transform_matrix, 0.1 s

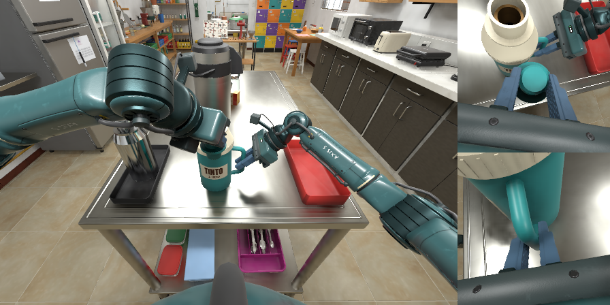R 540 -34 977, 2 71 -70, 100 -2 0, 14. L 430 35 1153, 60 -27 -76, -40 -92 1, 34. Base. Head 0 40. Camera 114 0 1382, 76 0 -65, 0 -100 0
right matrix: 0.017 1.000 0.016 0.540 0.700 -0.023 0.713 -0.034 0.713 -0.001 -0.701 0.977; gripper: 0.014
left matrix: 0.695 -0.401 0.597 0.430 -0.300 -0.916 -0.266 0.035 0.653 0.006 -0.757 1.153; gripper: 0.034
base: 0.000 0.000 0.000
head: 0.000 0.701

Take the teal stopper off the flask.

right matrix: 0.020 1.000 0.017 0.540 0.701 -0.026 0.713 -0.034 0.713 -0.002 -0.701 0.977; gripper: 0.007
left matrix: 0.698 -0.401 0.594 0.429 -0.299 -0.916 -0.267 0.035 0.651 0.009 -0.759 1.098; gripper: 0.024
head: -0.001 0.699
